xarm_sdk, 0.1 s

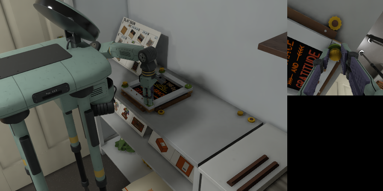R 477 -33 67, 0 -1 -100, -90 -45 1, 26. Base. Camera -186 -972 848, 46 70 -55, 81 -58 -5
arm.set_servo_cartesian([476.5, -32.6, 67.2, 179.7, -0.3, -63.6])
arm.set_gripper_position(181)
base.move(0.0, 0.0, 0.0)

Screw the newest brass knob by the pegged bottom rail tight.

arm.set_servo_cartesian([477.1, -30.5, 67.2, 179.7, -0.3, -92.6])
arm.set_gripper_position(113)
base.move(0.1, 0.1, 0.0)
